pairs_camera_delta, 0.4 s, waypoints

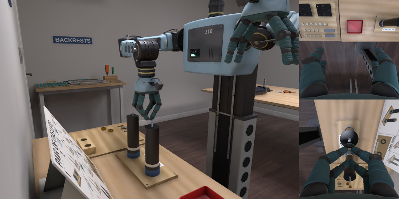R -10 52 709, 1 98 21, -86 11 -51, 8, tips 18 -11 131, 19 13 132, -19 6 130, -19 -5 130. L 242 -92 438, 1 98 21, -51 -18 84, 112, tips 19 66 131, 19 -66 131, -19 -66 131, -19 66 131. Base. Camera 416, 0 -98 -21

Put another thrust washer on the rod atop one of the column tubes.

R: position x=+9 y=+5 z=-14 grip=-8 thumb thumb_x=+0 thumb_y=+13 thumb_z=-6 index index_x=+0 index_y=-20 index_z=-9 middle middle_x=+0 middle_y=-14 middle_z=-7 ring ring_x=+0 ring_y=+13 ring_z=-7 | L: position x=+0 y=+0 z=+0 | base forward=+0 left=+0 turn_left=+0.0
